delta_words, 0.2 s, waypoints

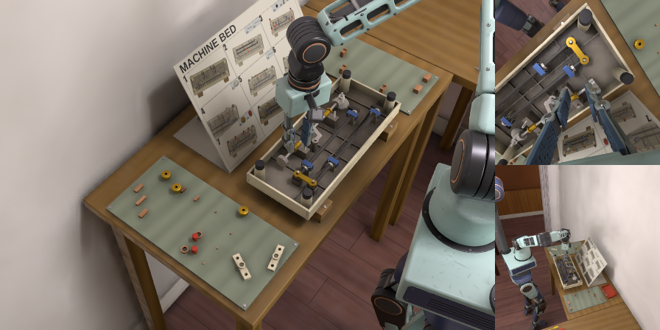R 103 972 813, 0 100 1, -88 0 -48, 29. Base. Camera 1093, -1 79 61, 100 1 0

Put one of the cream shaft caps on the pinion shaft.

R left 24 down 2 near 46 ccw 1 close 1 B500500500
